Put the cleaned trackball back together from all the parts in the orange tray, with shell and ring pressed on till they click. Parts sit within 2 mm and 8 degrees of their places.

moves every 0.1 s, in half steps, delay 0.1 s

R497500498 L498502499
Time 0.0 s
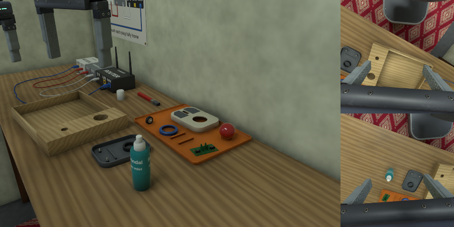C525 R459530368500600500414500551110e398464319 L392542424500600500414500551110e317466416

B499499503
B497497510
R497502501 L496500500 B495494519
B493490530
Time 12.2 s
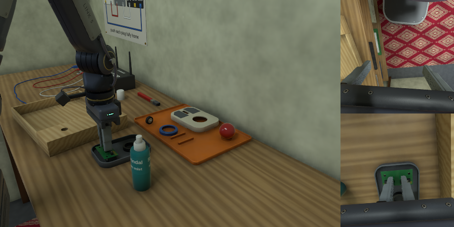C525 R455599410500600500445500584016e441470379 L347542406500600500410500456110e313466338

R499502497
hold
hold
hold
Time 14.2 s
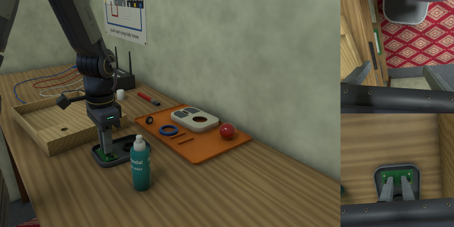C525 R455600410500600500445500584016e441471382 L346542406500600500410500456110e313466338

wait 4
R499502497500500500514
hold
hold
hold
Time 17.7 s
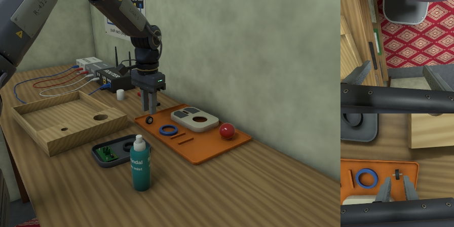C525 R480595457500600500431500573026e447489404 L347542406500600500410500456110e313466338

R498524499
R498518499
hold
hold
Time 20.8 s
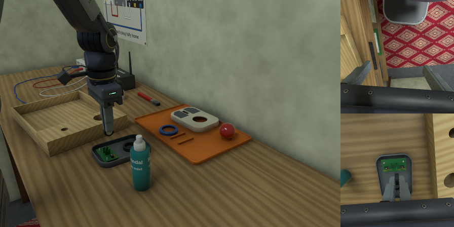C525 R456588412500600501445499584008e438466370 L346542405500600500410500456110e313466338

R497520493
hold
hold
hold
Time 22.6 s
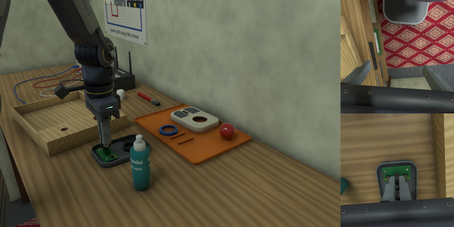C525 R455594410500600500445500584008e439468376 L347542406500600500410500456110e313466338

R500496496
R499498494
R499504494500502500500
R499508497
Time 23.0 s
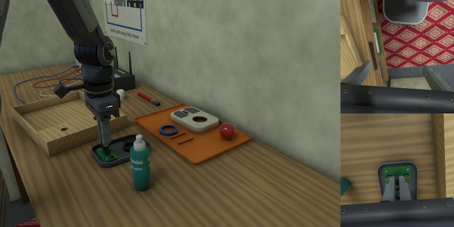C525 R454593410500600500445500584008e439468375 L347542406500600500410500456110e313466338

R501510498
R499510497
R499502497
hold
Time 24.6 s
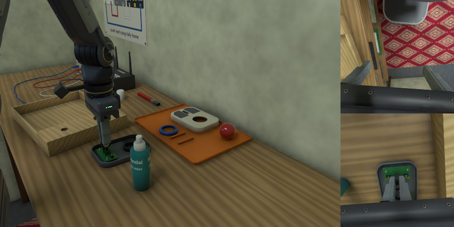C525 R454594410500600500446500584008e439468375 L346542406500600500410500456110e313466338

R499510497
R499510497
R499510497
R499512497
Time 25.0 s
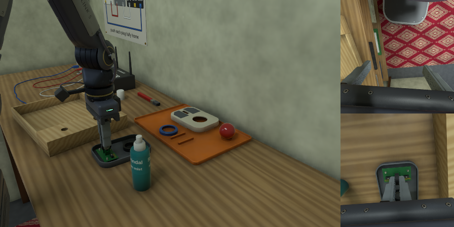C525 R455596410500600500446500584008e440469377 L347542406500600500410500456110e313466338

R499512497
R499512497
R499510497
R499510497
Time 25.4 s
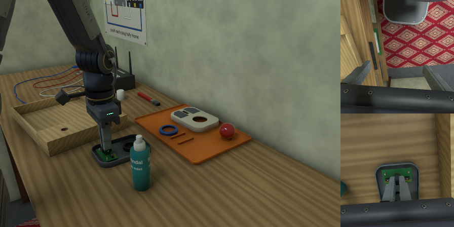C525 R455598410500600500446500584008e440470380 L347542406500600500410500456110e313466338

R499502497
hold
hold
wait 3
R499502497500498500514
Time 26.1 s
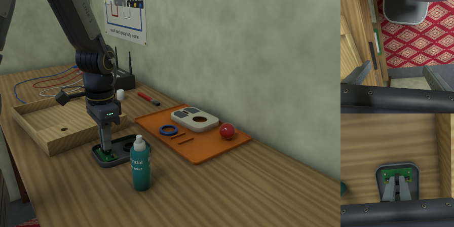C525 R455598410500600500446500584008e440470380 L347542406500600500410500456110e313466338

hold
hold
hold
hold
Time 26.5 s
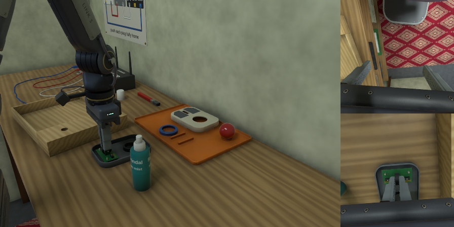C525 R455598410500600500445500584019e440470380 L347542406500600500410500456110e313466338

hold
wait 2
R500490500
R503476499502500501540
R520456503503500499540
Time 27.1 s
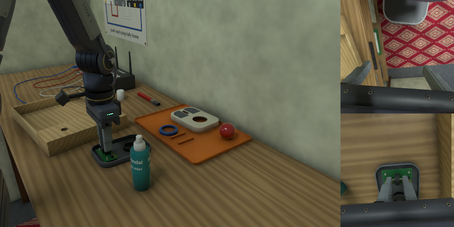C525 R455598410500600499445500584022e440470379 L347542406500600500410500456110e313466338

R544446508500500500540
R579448521500500500540
R610460528500502500540
R625476530500502500532
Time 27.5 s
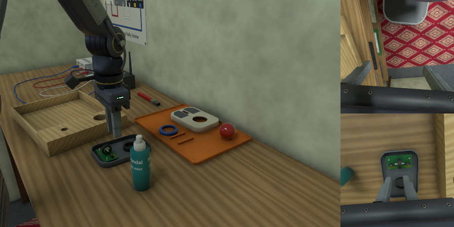C525 R463587412500600500445499584032e439467372 L346542405500600500410500456110e313466338

R631486532
R636494535
R634498534
R634500534
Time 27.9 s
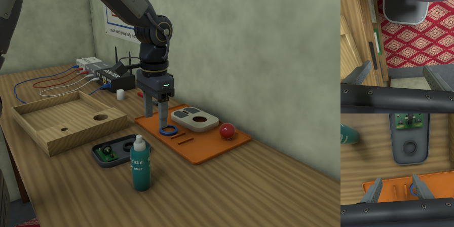C525 R490584419499600500446499584064e445473383 L347542406500600500410500456110e313466338

R635502532
R633506533
R627512531
R608518527
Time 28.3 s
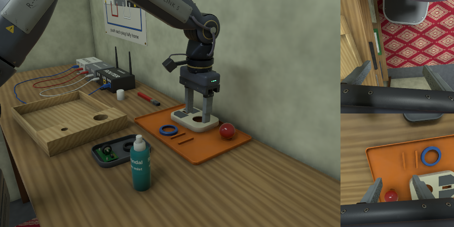C525 R518584426499600500446500584064e458488394 L347542406500600500410500456110e313466338

R585522522
R553522514
R526522507
R507514500
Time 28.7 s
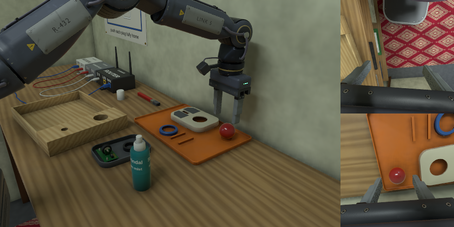C525 R537588431499600500446499584064e470505399 L347542406500600500410500456110e312466338

hold
hold
hold
R499512502
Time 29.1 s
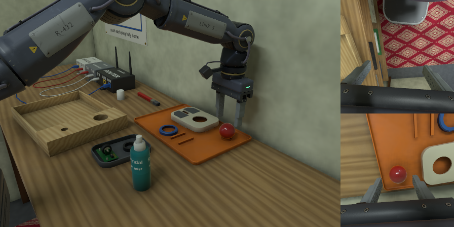C525 R538590431500600500446499584064e471507399 L346542406500600500410500456110e312466338

R499524502
R499540502
R500546500
R498542499
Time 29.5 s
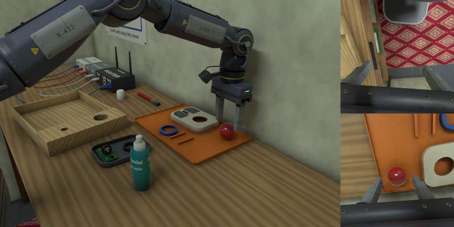C525 R538594432500600500446500584064e471509400 L347542406500600500410500456110e313466338

R499528497
hold
R499504497
hold
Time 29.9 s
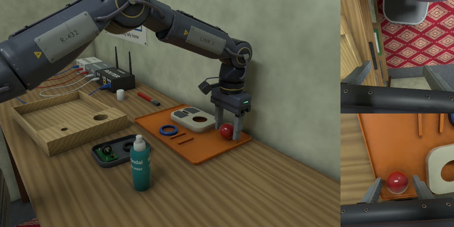C525 R538600432500600500446500584064e472512400 L347542406500600500410500456110e312466338

R498500499500502500475
R498502499
hold
hold
hold
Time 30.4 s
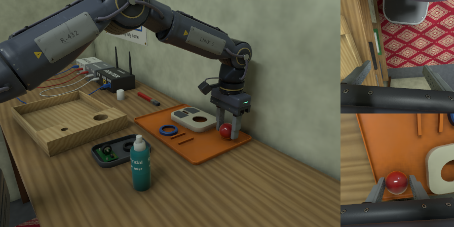C525 R538601432500600500447500585046e472513401 L347542406500600500410500456110e312466338

hold
R499500497501500498493
R499500497501500498504
hold
hold
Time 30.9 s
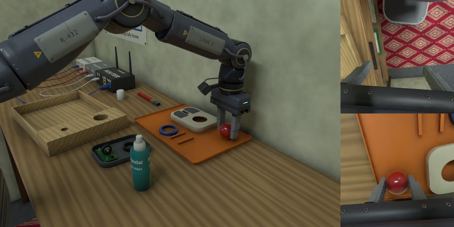C525 R538601432500600501447500585045e472512401 L347542406500600500410500456110e312466338

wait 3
R499488497
R495472497
R482450496500502500500
R460436489500508500500
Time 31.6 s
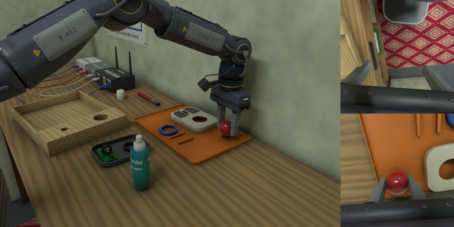C525 R537597432500600500447500585045e472511400 L347542406500600500410500456110e312466338

R426436483500522500500
R392448478499536502500
R370466474499546502500
R362480471499550502500
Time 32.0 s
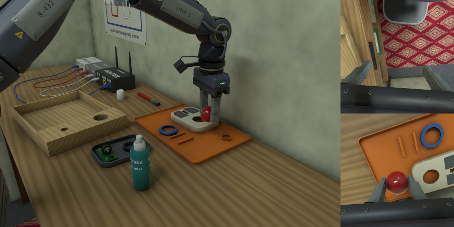C525 R520585429500600500463500593045e460493398 L346542406500600499410500456110e312466338

R359494469499552502500
R356500470499552502500
R361508470500548500500
R367514472500544500500
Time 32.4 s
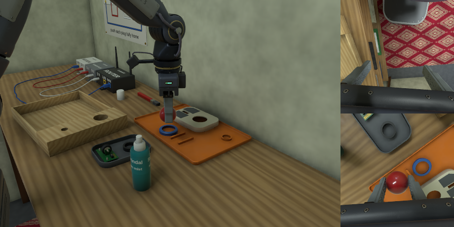C525 R492584424500600500498500600045e445476389 L346542406500600499410500456110e313466338

R386526475499530502500
R411534480499516502500
R449536487
R478530494502502501500
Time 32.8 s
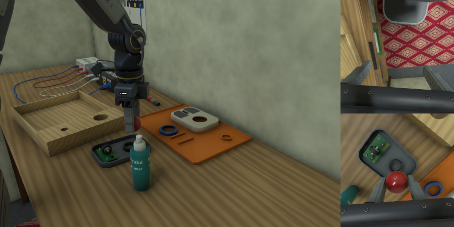C525 R470589419500600500517500599045e438470383 L347542406500600499410500456110e313466338

R495516497
hold
hold
R498510499
R498522499
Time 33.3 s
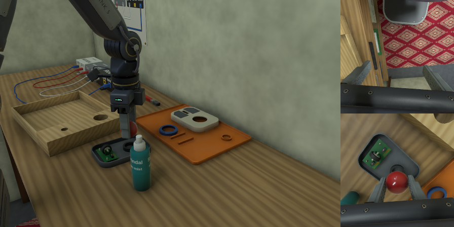C525 R469592419500600500517500598045e438471384 L347542406500600500410500456110e313466338

R498532499
R498534499
R499528497
R499520497
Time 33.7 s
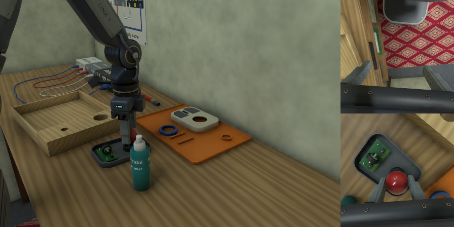C525 R469598419500600500517500599045e439474389 L347542406500600500410500456110e313466338

hold
hold
hold
R501502498500500500515
hold
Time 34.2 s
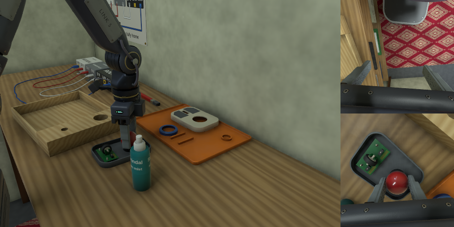C525 R469600419500600500517500599045e440475391 L347542406500600500410500456110e313466338

hold
hold
hold
hold
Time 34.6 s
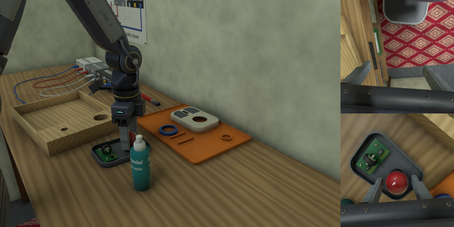C525 R469600419500600500517500599060e440475391 L347542406500600500410500456110e313466338

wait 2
R499490497
R499476497500500500540
R503454502500500500540
R514440511500502500540
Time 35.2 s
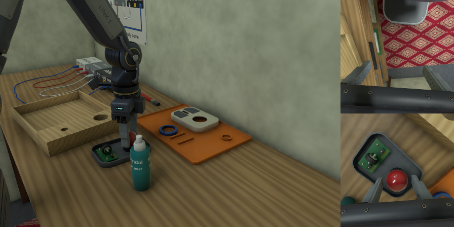C525 R469597419500600500517500599060e439474389 L347542406500600500410500456110e313466338

R545444537500512500540
R576464563500524500533
R595480582500540500500
R598490584500552500500
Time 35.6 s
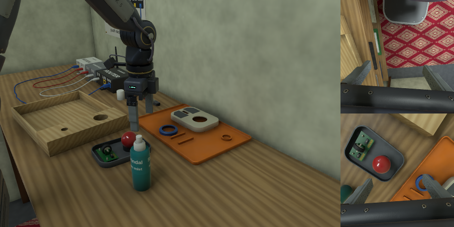C525 R480587429500600500528500596110e439473388 L347542406500600500410500456110e313466338

R601496584500556500500
R601502584501556498500e539580571
R599510583501554498500
R593520578501548498500
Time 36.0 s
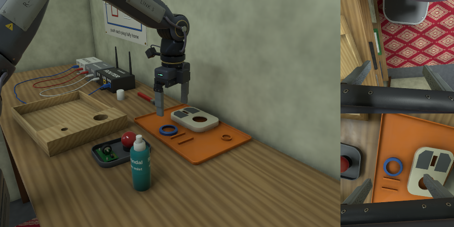C525 R501586447500600499564501577110e445488405 L347542406500600500410500456110e313466338

R575532565503532499500
R554540545503516499500
R530538523503506499500
R514530508
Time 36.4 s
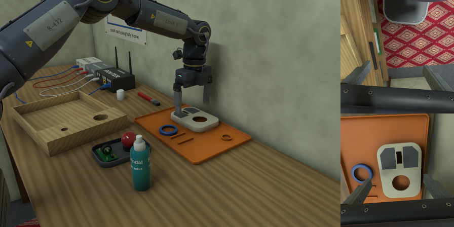C525 R515593459499600499578501563110e455508414 L347542406500600500410500456110e312466337

R502516501
R499506497501500498500
hold
R501500498
